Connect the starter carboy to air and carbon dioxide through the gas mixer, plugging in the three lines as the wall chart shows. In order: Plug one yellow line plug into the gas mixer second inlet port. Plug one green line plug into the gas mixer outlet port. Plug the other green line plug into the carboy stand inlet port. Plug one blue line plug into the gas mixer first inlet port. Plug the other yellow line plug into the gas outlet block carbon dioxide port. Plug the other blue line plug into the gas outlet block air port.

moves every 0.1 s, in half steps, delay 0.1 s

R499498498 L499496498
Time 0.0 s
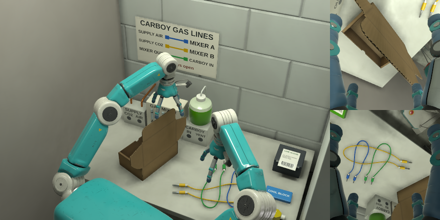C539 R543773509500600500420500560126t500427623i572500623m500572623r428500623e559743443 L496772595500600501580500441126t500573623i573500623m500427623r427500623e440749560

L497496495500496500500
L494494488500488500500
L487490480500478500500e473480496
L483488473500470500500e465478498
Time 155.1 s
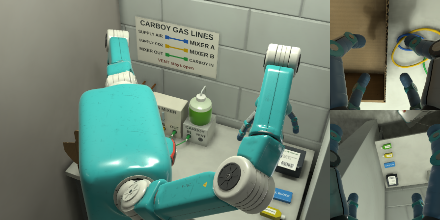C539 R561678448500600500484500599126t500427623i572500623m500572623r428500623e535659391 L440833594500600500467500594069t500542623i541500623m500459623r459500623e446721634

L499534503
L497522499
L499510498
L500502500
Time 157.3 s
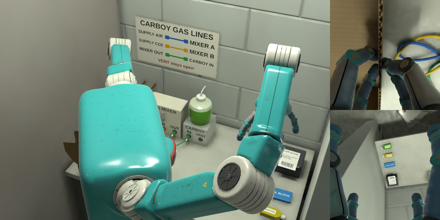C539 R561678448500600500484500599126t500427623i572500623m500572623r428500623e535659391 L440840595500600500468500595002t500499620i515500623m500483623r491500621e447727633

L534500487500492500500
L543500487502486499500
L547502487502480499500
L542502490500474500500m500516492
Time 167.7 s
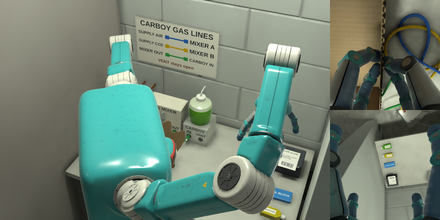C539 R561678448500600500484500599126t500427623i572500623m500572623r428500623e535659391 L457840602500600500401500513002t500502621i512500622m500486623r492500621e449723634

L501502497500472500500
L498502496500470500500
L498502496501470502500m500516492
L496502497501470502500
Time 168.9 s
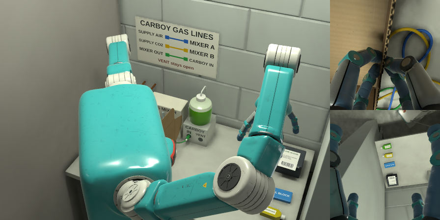C539 R561678448500600500484500599126t500427623i572500623m500572623r428500623e535659391 L457840603500600500408500460003t500501621i512500622m500485623r492500621e446723633

hold
Lt500505499i508500499m500491500r490500501
Lt500511499m500492499r491500500
Lt500511499i508500499m500492499r490500501
Lt500512498i508500499m500492498r488500502
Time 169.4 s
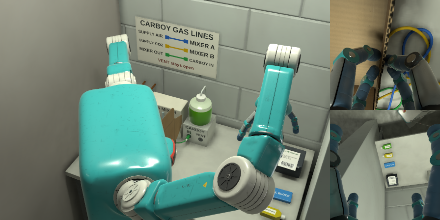C539 R561678448500600500484500599126t500427623i572500623m500572623r428500623e535659391 L457841603500600500408500460015t500508620i517500621m500479622r485500621e446723633

Lt500518501i510500500m500489500r487500502
Lt500522503i513500501m500486501r487500501
Lt500521504i515500502m500487502r487500501
Li513500502r487500501
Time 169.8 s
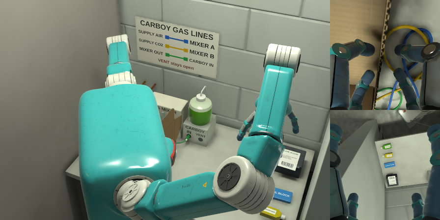C539 R561678448500600500484500599126t500427623i572500623m500572623r428500623e535659391 L457841603500600500408500460055t500533622i531500622m500465622r469500623e446723633

Lr491500500
hold
Lt500501500
hold
L500496500
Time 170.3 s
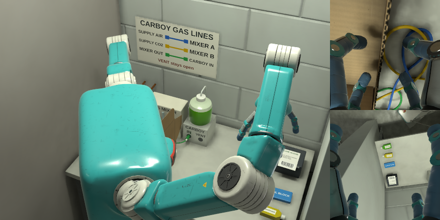C539 R561678448500600500484500599126t500427623i572500623m500572623r428500623e535659391 L457841603500600500408500460065t500539623i539500623m500461623r461500623e446723633

L500486500
L498472501
L499456498
L500442500
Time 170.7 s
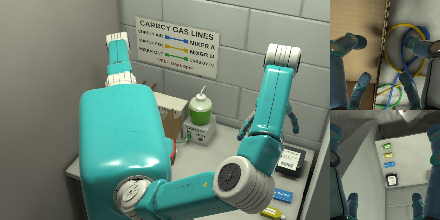C539 R561678448500600500484500599126t500427623i572500623m500572623r428500623e535659391 L457837603500600500408500460065t500539623i539500623m500461623r461500623e446720634

L500434500
L498432501
L498434501
L500440500
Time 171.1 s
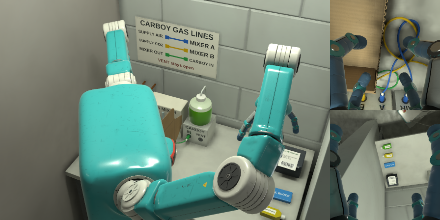C539 R561678448500600500484500599126t500427623i572500623m500572623r428500623e535659391 L457823603500600500408500460065t500539623i539500623m500461623r461500623e445707633

L500448500
L500458500
L499468498
L498478501
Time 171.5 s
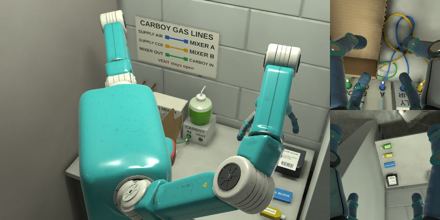C539 R561678448500600500484500599126t500427623i572500623m500572623r428500623e535659391 L457813603500600500408500460065t500539623i539500623m500461623r461500623e444694630

L498488501
L500494500
hold
hold
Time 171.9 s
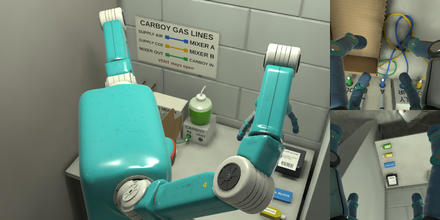C539 R561678448500600500484500599126t500427623i572500623m500572623r428500623e535659391 L457811603500600500408500460065t500539623i539500623m500461623r461500623e443691628

hold
hold
hold
hold
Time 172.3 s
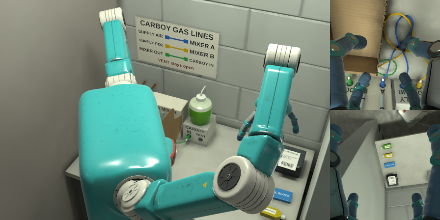C539 R561678448500600500484500599126t500427623i572500623m500572623r428500623e535659391 L457811603500600500408500460065t500539623i539500623m500461623r461500623e443691628

hold
hold
hold
hold
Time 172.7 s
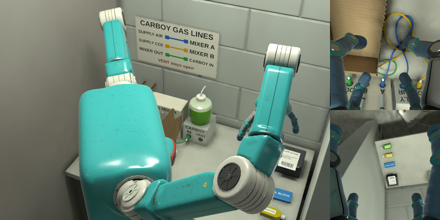C539 R561678448500600500484500599126t500427623i572500623m500572623r428500623e535659391 L457811603500600500408500460065t500539623i539500623m500461623r461500623e443691628

done
